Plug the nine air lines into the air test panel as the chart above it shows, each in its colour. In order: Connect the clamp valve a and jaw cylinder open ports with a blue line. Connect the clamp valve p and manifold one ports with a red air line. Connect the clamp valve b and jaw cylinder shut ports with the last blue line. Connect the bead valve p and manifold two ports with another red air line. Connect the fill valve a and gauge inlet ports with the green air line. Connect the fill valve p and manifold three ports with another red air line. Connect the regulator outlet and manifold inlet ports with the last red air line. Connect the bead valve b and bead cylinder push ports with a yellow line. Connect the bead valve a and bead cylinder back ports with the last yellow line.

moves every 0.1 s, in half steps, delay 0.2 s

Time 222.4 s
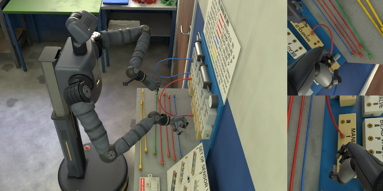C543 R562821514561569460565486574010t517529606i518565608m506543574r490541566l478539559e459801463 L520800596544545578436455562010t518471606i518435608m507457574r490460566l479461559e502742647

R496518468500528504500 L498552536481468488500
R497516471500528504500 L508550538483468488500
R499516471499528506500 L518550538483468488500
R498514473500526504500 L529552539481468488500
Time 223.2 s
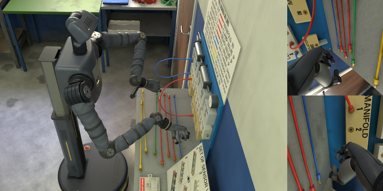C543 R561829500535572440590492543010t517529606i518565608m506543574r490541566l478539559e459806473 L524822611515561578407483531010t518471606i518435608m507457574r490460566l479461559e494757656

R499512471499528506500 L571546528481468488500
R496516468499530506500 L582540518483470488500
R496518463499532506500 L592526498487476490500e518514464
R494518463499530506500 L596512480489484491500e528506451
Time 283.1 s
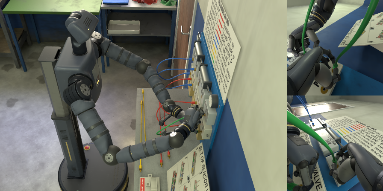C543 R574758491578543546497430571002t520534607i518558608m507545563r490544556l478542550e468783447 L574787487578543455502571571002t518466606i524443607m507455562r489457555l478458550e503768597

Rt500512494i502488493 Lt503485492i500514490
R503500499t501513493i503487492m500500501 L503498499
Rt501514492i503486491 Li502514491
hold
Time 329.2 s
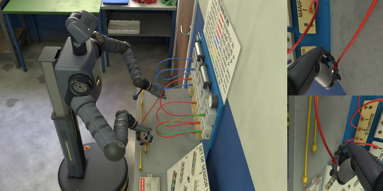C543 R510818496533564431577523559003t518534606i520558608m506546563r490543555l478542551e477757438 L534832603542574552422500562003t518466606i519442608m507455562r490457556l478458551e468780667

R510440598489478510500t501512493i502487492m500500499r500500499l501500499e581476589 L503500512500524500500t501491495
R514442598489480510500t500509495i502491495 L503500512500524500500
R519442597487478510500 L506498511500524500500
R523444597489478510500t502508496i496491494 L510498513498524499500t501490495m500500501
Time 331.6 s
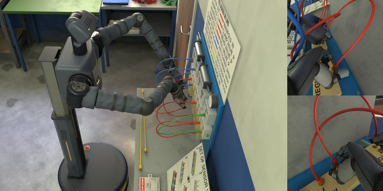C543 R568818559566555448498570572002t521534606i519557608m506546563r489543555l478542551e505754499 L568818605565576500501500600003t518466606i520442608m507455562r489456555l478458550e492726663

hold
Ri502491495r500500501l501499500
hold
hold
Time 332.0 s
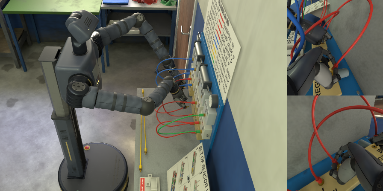C543 R568818559566555449498570572002t519534606i520557608m506546562r490544555l477543550e505754499 L568818605565576500501500600003t518466606i520442608m507455562r490456556l477458551e492726663

hold
hold
R509500495499508508500 L504498502
R516502494500514515500 L508498501498502499500
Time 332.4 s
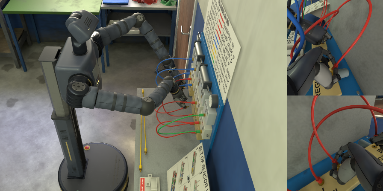C543 R568818559566555449498570572002t519534606i519557608m506546562r490544556l478542550e505754499 L568818605565576500501500600003t518466606i520442608m507455562r490456556l477458551e492726663

R516500498501510513500e497508527 L511498500
R511500500500504504500e496514514 L511500500
R509498499 L509498499
R509498499 L508498497e503506497
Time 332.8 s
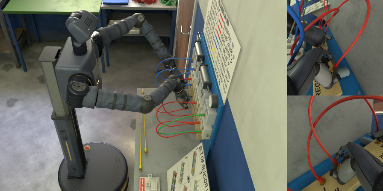C543 R571818558557560444497569572002t518534606i519557608m506546562r490544556l478542550e505755504 L570818605566575498502500600003t518466606i520442608m507455562r490456556l477458551e493726661

R508498501 L509498499e500504500
R507498503 L508498501e500504500
R508498501 L509498499
R508498501 L507498499501500498500
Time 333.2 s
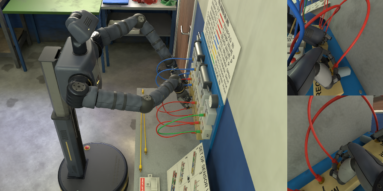C543 R573818558558560444498569572002t518534606i519557608m506546562r490544556l478542550e505755505 L572818605566575498502500600003t518466606i520442608m507455562r490456556l477458551e494727661

R506496501501494494500t500507497i501492495m500500501l500500501 L503498497501500492500t501493496i500508495
R504496502500490489500t500508496i501491494 L503498499500500485500t501491496i501509495m500500501
R504494502500486485500t500509496i501490494 L504496502499500487500t501490495i501510494
R501494503499484482500t500510495i502489493 L503496503498500488500t500492496i501508495
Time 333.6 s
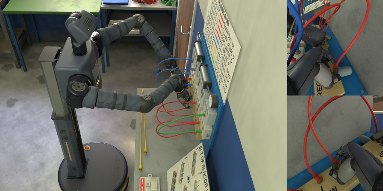C543 R573818559562558446498569572003t519534606i519558608m506546562r490544556l478542551e505755504 L573817604570572499502500600003t519466606i519442608m507455562r490456556l477458551e492731664

R502494501501484483500t500512494i503487492 L502494501499500491500t500493497i501507496
R502494501502486486500t500513493i503486491 L502496501499500491500t500491496i502509495
R502494501501488487500 L502496501500500489500t500490495i502510494
R504496502498490488500 L502498501500500489500t500488494i502512493
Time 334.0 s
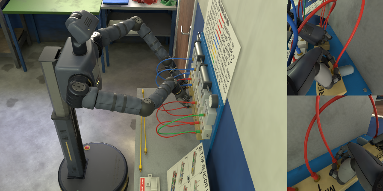C543 R574817559573550454498569572003t519534606i518558608m506546563r490544556l478542551e505756498 L573816605575567498502500600003t519466606i519442608m507454563r490456556l477458551e488736668

L504498502t500486493i502513492
L504498502499500497500t501485492i503515491
Lt500485492
Li500515490
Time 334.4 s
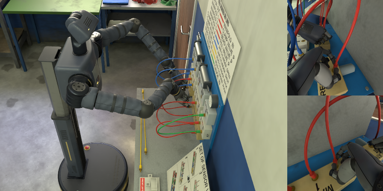C543 R574816560578546457498570571003t519534606i519558608m506546563r490544556l478542551e505756497 L573816605578563499502500600003t519466606i522442608m507454563r490456556l477458551e486740670

Li503515491
hold
hold
hold
R505498498 L506500501t500486492i503514491
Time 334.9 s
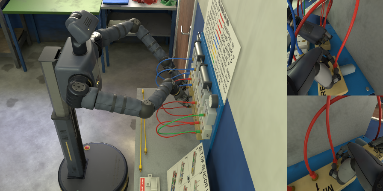C543 R574816560578546457498570571003t519534606i519558608m506546563r490544556l478542551e505756497 L573816605578563498502500600003t519466607i518442608m507454563r490456556l477458551e486740670

R508498497 L510502502
R512498497 L514502502
R516498498t500510495i502489494 L514502502t500490495i502511494
Rt500503498i501496498 Lt500496498i500504498
Rt500499500i500501500 L510500502t500501500i499499500
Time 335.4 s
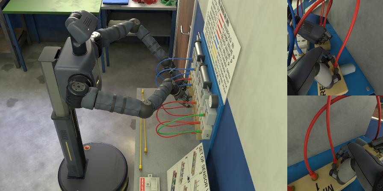C543 R575816560578546457498570572003t519534606i519558608m506546563r490544556l478542551e505756497 L574816605578563498502500600003t519466606i519442608m507454563r490456556l477458551e487740669

Rt499497500i499502500 Lt500502500i499498500
Rt500495502i499503500 Lt500504501i500497500
Rt500496501i499504501 Lt500504502i500496501
Rt500499500i499504501 Lt500502500
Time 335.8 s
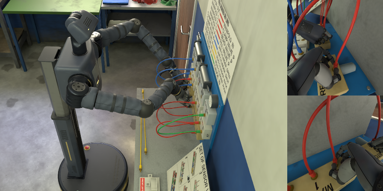C543 R576816560578546457498570572005t519532606i519559607m506546563r490544556l478542551e505756497 L575816605578563498502500600005t519468606i518441607m507454563r490456556l477458551e487740669

R503500497
R501500498i500503500m500499502r500499501l500499501 L496502498500500500500t499499499i499498500m500501505r500502503l500501501
R485502500502496496500t499500500i500501500m500499505r500500503l500500503 L485502495501500494500m500502507r501504504l501502503
R471504501501492492500t499500500m500500506r500499504l501498505 L473502497500500489500m500502507r500502504l501502504
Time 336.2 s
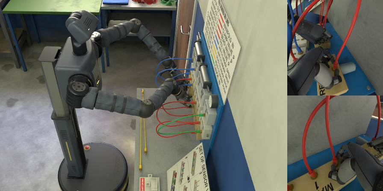C543 R576816559578546457498570571009t519530606i518563608m506546563r490544556l478542551e505756497 L576816605578563498502500600010t519470607i518437608m507455563r490456556l477458551e487740669

R470504500t499500500m500500506r500498507l501499503 L470502500t499500500m500500506r500502504l501502506
R476500500m500500505r500498504l501498505 L476498500m500500504r500502503
R487500499t499500500m500499505l501499504 Li500501500m500500503r500500505l501501504
Rr500500502
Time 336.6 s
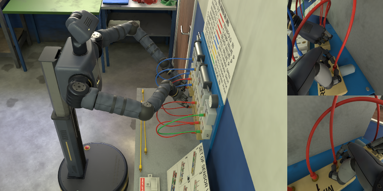C543 R571816560581543460498569572009t518530606i518564608m506545570r490542562l478540555e504757493 L571816605581559499502500600009t518470606i517436608m507456572r490460561l478460556e481746673

L501500498r500499503
Rt500504500i500496500r500499503 Lt500496500i501505500l500500501
Rt500505500i500495500m500500501l500500501 Lt500495500i501506500
Ri500495500
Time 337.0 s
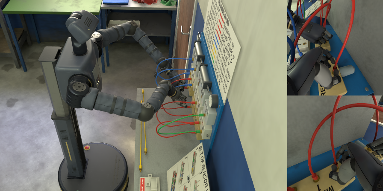C543 R570817559581543460498570572009t517530606i518564608m506544574r490541564l479539559e504757493 L570817605581559499502500600008t518470607i518436608m507457574r490460565l479461559e481746674

Ri500495500 Li500504500
hold
Rt500501500 Lt500499500
Rt500502500 Lt500498500
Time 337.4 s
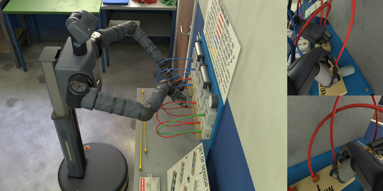C543 R570817560581543460498570572001t518535606i518558608m506544574r490540566l478539560e504757493 L570817605581559499502500600000t518465606i518443608m507457574r490460566l478461560e481746674

Rt500499500i500499499 Lt500499499i501504498
Rt500503498i501494497m500500498r500500498l501501498 Lt500495497i501508496m500500498r500500497l501500498
R507500499t500504497i501493496m500500497r500500497 L506500501t500499500i500499500m499500501r500500501l501500500
R512500498t500502498i501496498m500500497l501501497 L514500502i500498500r500500501
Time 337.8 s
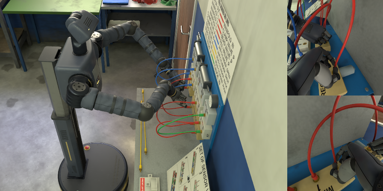C543 R570816560581543460498570572000t518536606i518556608m506544574r490540566l478539560e504757493 L570816605581559498502500600000t518464606i519445608m507457574r490460566l478461560e481746674

R516498498i501497499m500500497r500500497l501500497 L521500502t499499501l500500501
R520498498t499500500i500498500m500500497r500500497 L527500503i500498501
R526500496t499501500m500500497l500500498 L531500505t499500501i500501500
R528500495t499502500i500497500m500500497r500500497l500500498 L533500503501498498500t499497499i500505498m500500497r500500498l500500498
